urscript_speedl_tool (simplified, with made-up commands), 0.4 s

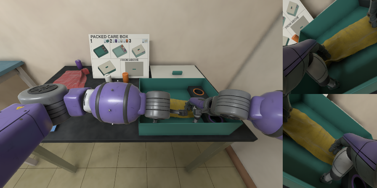R 233 406 292, 0 100 0, 0 0 100, 72, tips 14 3 125, 21 90 125, 4 90 125, -12 90 121. L 58 406 291, -1 100 0, 0 0 -100, 71, tips 15 -4 125, 21 -90 125, 4 -90 125, -12 -90 122. Base. Head 0 42. Camera 439, 0 67 74, 100 0 0

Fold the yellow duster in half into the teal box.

right: speedl(in_tool([0.001, -0.017, -0.159, -0.01, 0.01, 0.00]), a=5)
right: rq_move(63)
right: set_thumb([0.000, 0.000, 0.000])
right: set_index([0.000, 0.000, 0.000])
right: set_middle([0.000, 0.000, 0.000])
right: set_ring([0.000, 0.000, 0.000])
left: speedl(in_tool([-0.003, 0.014, -0.157, 0.00, 0.00, -0.01]), a=5)
left: rq_move(65)
left: set_thumb([0.000, 0.000, 0.000])
left: set_index([0.000, 0.000, 0.000])
left: set_middle([0.000, 0.000, 0.000])
left: set_ring([0.000, 0.000, 0.000])
set_base([0.000, 0.000, 0.000])
set_head([0.00, 0.00])
